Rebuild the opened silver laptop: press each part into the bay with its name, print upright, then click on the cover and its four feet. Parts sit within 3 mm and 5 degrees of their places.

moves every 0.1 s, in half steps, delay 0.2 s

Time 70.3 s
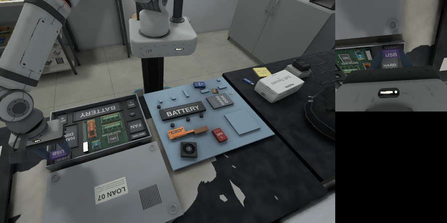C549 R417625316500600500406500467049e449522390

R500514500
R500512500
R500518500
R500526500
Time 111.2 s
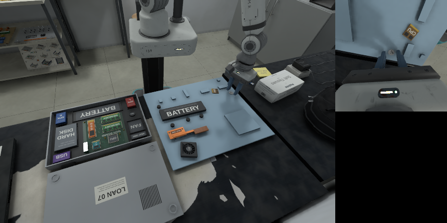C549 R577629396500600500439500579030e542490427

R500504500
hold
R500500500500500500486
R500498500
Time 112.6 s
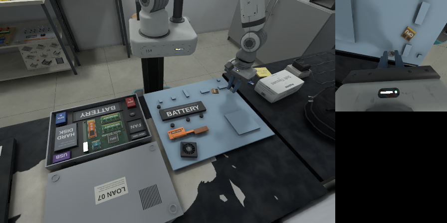C549 R571621395500600500441500581019e537485429

R393494467500522500500
R393498467500524500500
R393500467499526502500
R393500467499526502500
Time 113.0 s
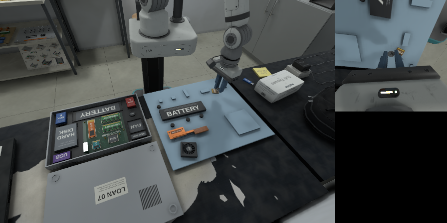C549 R550620389500600500454500589019e525480425

R393500467500526500500
R393500467500526500500
R392500469499526502500
R394500470499526502500
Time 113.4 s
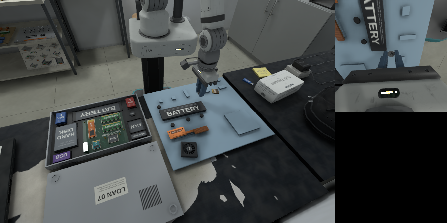C549 R531620383501600500469500595019e513478420

R394498470499526502500
R393498467500526500500
R393500465500526500500
R393500465499526502500
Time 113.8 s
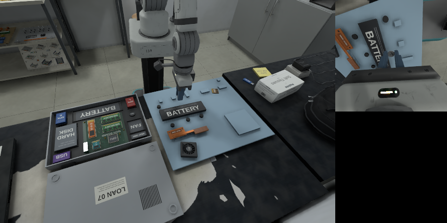C549 R507620376501600500490500599019e500478416

R394500468499526502500
R394500470499526502500
R394502468502526501500
R398506470502522501500
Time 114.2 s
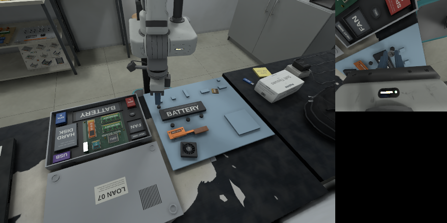C549 R485620369500600500508500600019e487479413

R412514473499516502500
R431520480499508502500
R458522486
R481520495
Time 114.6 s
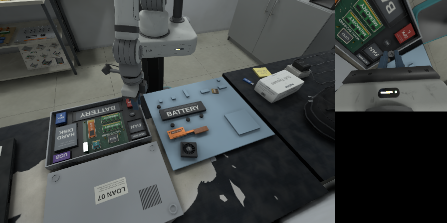C549 R470622365500600500518499598019e477483409

R494512498
hold
hold
hold
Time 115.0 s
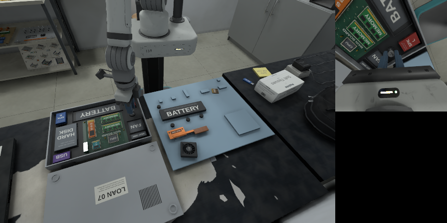C549 R467625364500600501518499598019e475485407

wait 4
R501508503
R501518503
R500522500
R499516497498502499500
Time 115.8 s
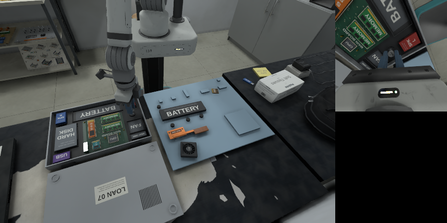C549 R467627364500600501518499598019e475486406

R500510500
R499508502500500500506
hold
hold
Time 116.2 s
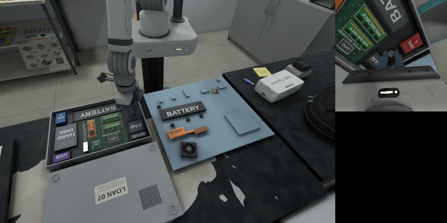C549 R467629364500600500518500598019e474488404

hold
hold
R500494500
R502490501
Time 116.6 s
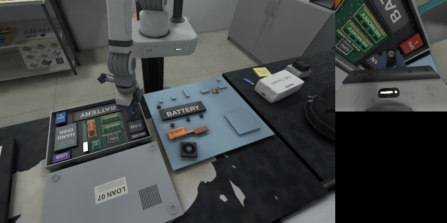C549 R467630364500600500518500598025e474488404

hold
hold
R500500500
R500498500500500500475
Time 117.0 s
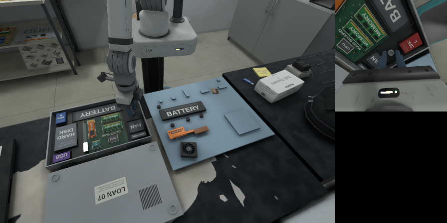C549 R468628364500600500518500598025e475487405

hold
hold
hold
hold
hold
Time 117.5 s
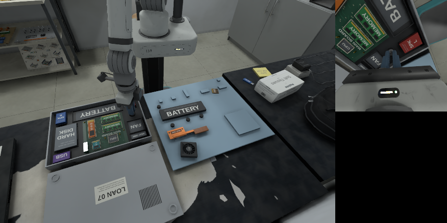C549 R468628364500600500518500598000e475487405

R500508500
R500520500
R500528500
R499530502
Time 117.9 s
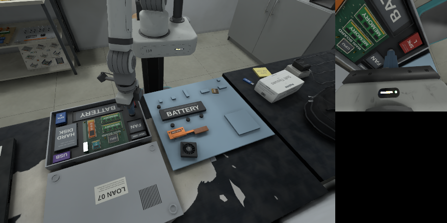C549 R468629364500600500518500598000e474488404

R499534502
hold
hold
R499520502
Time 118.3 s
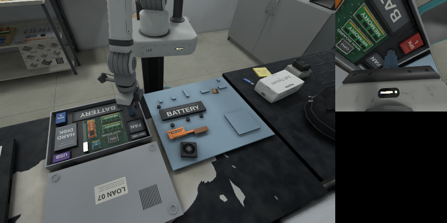C549 R468629364500600499518501598000e474488404

R499502502
R506472502
R515444506500500500537
R546440520
R578460532500496500500
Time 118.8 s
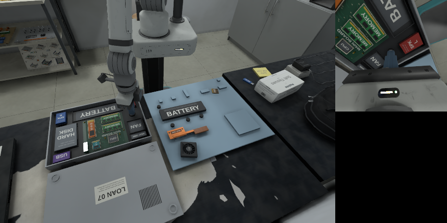C549 R469624364500600500518500598000e476484408

R599482538500494500500
R605492540500494500500
R604498542500494500500
R605500540500494500500
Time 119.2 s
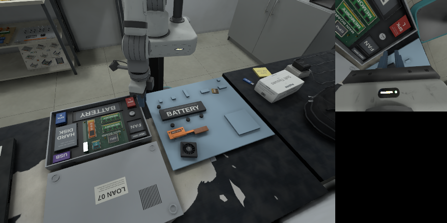C549 R484619370500600500516500599028e487478414

R605500540500494500500
R605500540501494498500
R605500540501492498500
R605500540501492498500
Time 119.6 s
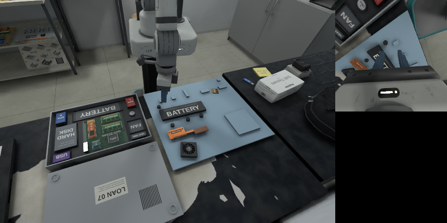C549 R508619380499600500511500599037e500476418

R606500541501494498500
R606500541501494498500
R605500540500494500500
R605500540500494500500
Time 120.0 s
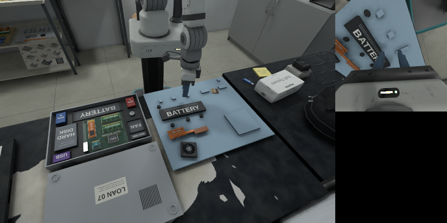C549 R529619388500600500506500600037e512476423

R605504540501494498500
R601506539501494498500
R586514533
R569518527501498498500
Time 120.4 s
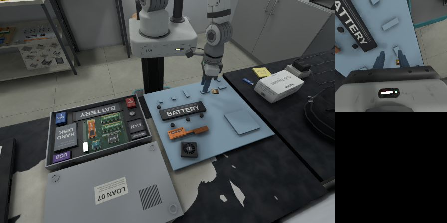C549 R547619395499600500502500600037e525478428

R543522516
R521518508
R506512502
hold
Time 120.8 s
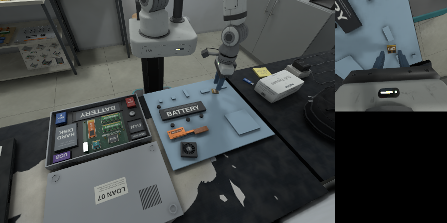C549 R560623399500600500501500600037e532482429

hold
hold
hold
hold
hold
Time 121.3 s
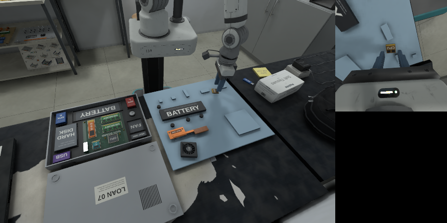C549 R560624399500600500501500600037e532482429

R501500498
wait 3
R499510502
R497522501
R498526499
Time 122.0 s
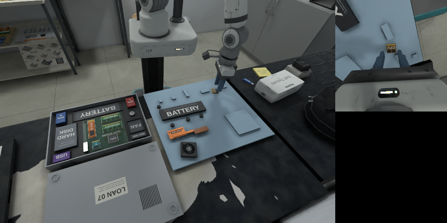C549 R560624399500600500501500600037e533482428

R500522500
R500514500
R499510502
hold
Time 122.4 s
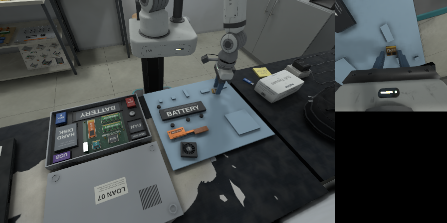C549 R560629399500600500501500600037e535485426

hold
R500500500500500500487
hold
hold
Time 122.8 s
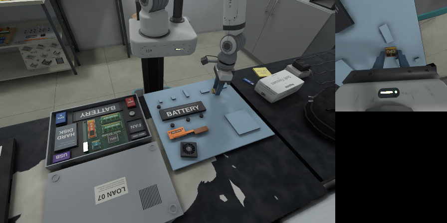C549 R560630399500600500501500600037e535486426

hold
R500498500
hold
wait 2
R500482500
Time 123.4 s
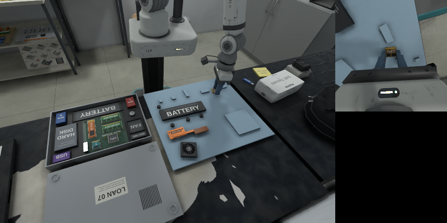C549 R560629399500600500501500600029e535486426

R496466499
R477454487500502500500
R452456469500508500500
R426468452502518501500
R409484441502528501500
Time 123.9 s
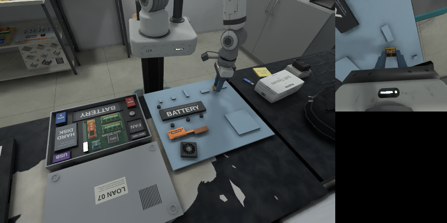C549 R557623398500600500502500600030e528480428

R400494438499534502500
R398498435499536502500
R398500437499536502500
R398500435499538502500
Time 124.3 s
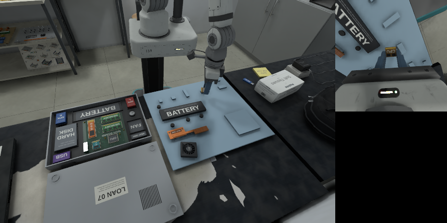C549 R536619384500600501525499597029e516479421

R398500435499538502500
R400500436499538502500
R400500436499536502500
R400500436498536499500
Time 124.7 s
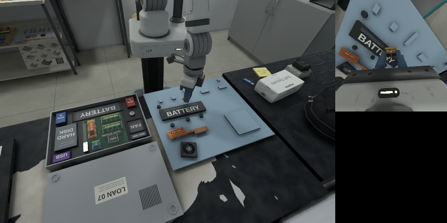C549 R516620372500600501549499587029e504480414

R400500438500538500500
R400500438499538502500
R400500436499538502500
R400500436499538502500
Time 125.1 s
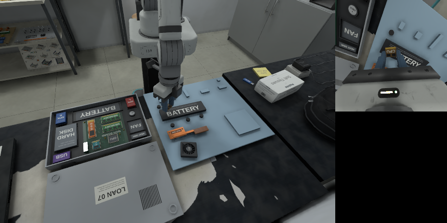C549 R496620359500600501570499571029e492483408

R398498435500538500500
R400500436499536502500
R400502438499534502500
R403506439499532502500
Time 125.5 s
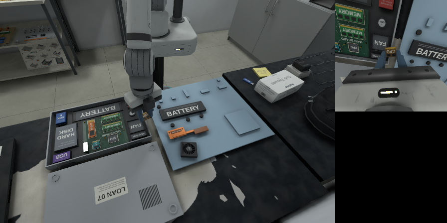C549 R475620346501600501587499550029e480489403

R416512446500524500500
R431518456500514500500
R457522473
R479522488
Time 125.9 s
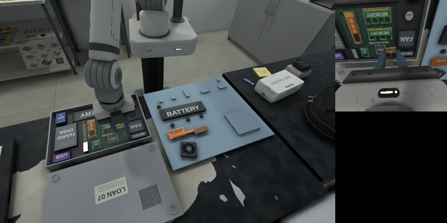C549 R458622334501600501594499534029e470497397

R493512495497500501500
R498504499
hold
hold
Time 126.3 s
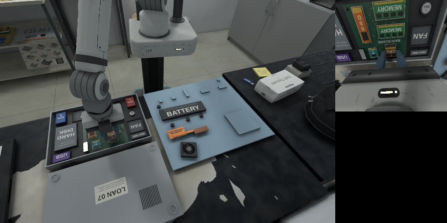C549 R455625333500600500594500534029e469500396

R500508500
R500516500
R500520500500502500500
R500514500
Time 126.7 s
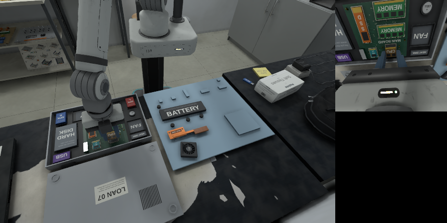C549 R455626333500600500594500534029e469501395

R500510500
R500506500500500500510
R500504500500500500506
hold
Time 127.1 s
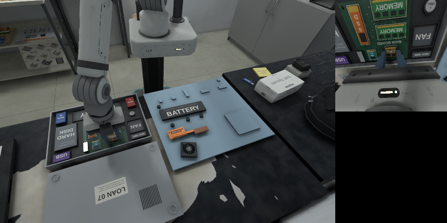C549 R455629333500600500594500533029e468502394

hold
R500498500
R500492500
R499486502
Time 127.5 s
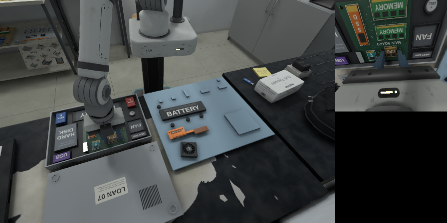C549 R455629333500600500594500533035e468503394

R500488506
R498494510
R497498507
hold
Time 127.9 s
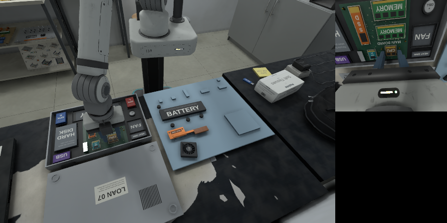C549 R455627333500600500594500533035e468501395

hold
R500500500500500500473
hold
hold
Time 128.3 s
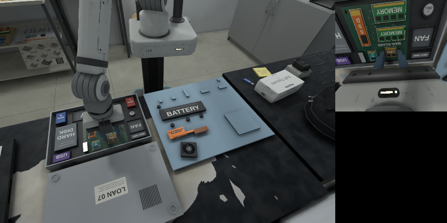C549 R454627334500600500594500533034e468501395

hold
hold
hold
R500502500
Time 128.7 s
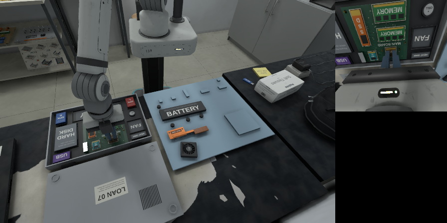C549 R454627334500600500594500533006e468501395

R500516500
R500532500
R500536500
R502540501
hold
